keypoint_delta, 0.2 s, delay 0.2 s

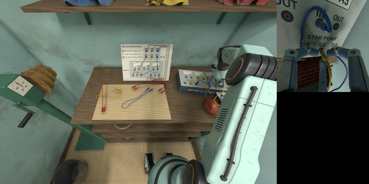R 596 522 462, 35 93 -15, 83 -38 -41, 23, tips 0 -21 134, 16 9 133, -16 9 132. Base. Camera 1521, 0 80 60, 100 0 0

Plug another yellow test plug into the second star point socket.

R521491492464504514460520516t500501499i500500500m500500500 B500500500
